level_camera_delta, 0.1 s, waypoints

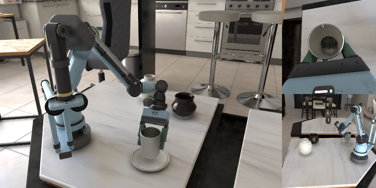R 26 506 698, -21 77 -61, -94 0 33, 70. Camera 578, -1 41 91, 100 2 0

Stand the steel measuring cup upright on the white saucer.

R500515500500501500490
